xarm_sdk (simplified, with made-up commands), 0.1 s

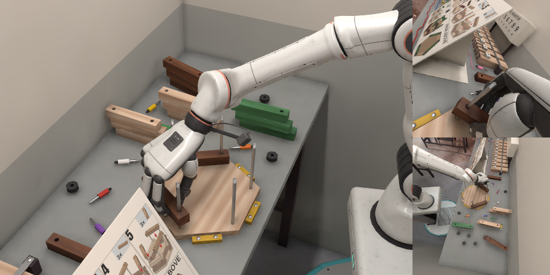R 625 95 74, 6 4 -100, 72 69 7, 23, tips 22 44 177, 34 89 178, 10 89 178, -14 61 80, -31 60 72. Base. Camera 424 879 969, 11 -75 -65, -99 -15 0
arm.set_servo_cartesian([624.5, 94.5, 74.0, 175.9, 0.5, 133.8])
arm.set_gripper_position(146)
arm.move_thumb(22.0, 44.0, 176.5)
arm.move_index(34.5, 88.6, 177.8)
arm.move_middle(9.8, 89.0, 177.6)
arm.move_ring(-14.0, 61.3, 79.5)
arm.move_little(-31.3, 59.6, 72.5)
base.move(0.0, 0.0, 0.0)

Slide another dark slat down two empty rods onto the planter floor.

arm.set_servo_cartesian([625.1, 94.4, 47.2, 175.9, 0.6, 133.7])
arm.set_gripper_position(53)
arm.move_thumb(26.6, 83.0, 161.4)
arm.move_index(31.1, 69.6, 170.9)
arm.move_middle(8.2, 69.9, 169.4)
arm.move_ring(-14.1, 61.6, 79.2)
arm.move_little(-30.8, 59.6, 72.5)
base.move(-0.1, 0.1, 0.0)
